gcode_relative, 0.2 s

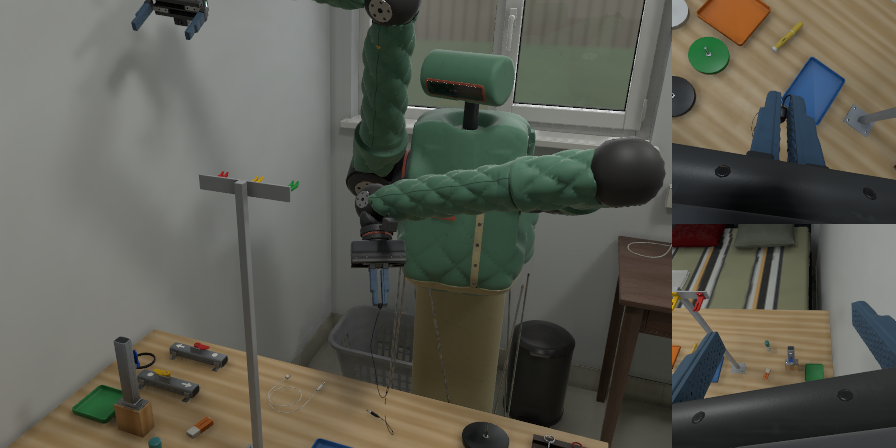R 410 -638 832, 88 0 -47, 7 -99 14, 110. L 552 -123 330, 64 21 -74, 30 -95 0, 8. Camera 1618 92 953, -89 -25 -39, -28 96 0

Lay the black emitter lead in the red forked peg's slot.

T2 G91 G1 X0.1 Y-4.6 Z46.9 A-0.1 B0.9 C-2.6 S0.0
